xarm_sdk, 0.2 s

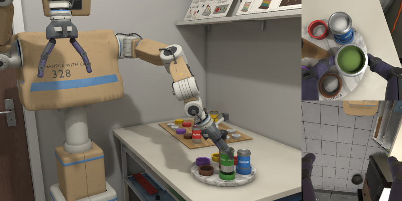R 394 -113 469, 0 0 -100, 0 100 0, 126, tips 0 -74 146, 0 74 147. L 512 427 117, 14 55 -83, 97 -25 0, 42, tips 0 29 146, 0 -29 146. Base. Camera 1365 -340 568, -86 46 -21, 48 88 -4
right.set_servo_cartesian([394.1, -113.1, 468.8, -179.9, -0.1, -180.0])
right.set_gripper_position(850)
right.move_thumb(0.0, -74.4, 146.1)
right.move_index(0.0, 73.6, 146.7)
left.set_servo_cartesian([511.9, 426.9, 116.6, -179.7, -34.3, 75.3])
left.set_gripper_position(281)
left.move_thumb(0.0, 28.9, 145.5)
left.move_index(0.0, -29.4, 146.1)
base.move(0.0, 0.0, 0.0)

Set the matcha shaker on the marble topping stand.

right.set_servo_cartesian([394.1, -112.9, 468.8, -179.9, 0.0, -180.0])
left.set_servo_cartesian([511.9, 427.4, 112.1, -179.7, -34.3, 75.3])
left.set_gripper_position(181)
left.move_thumb(0.0, 15.4, 141.8)
left.move_index(0.0, -9.7, 140.3)
base.move(0.0, 0.1, 0.0)
